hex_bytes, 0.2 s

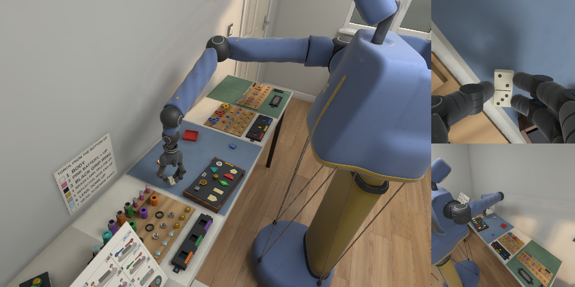R -140 1018 954, -2 100 -1, 90 2 44, 20, tips 0 -22 177, 15 21 178, -15 21 178. Base. Camera 1901, 5 63 77, 100 -7 0

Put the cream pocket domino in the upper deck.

6859E974C803803616F6D800800800800800800800800800800800800
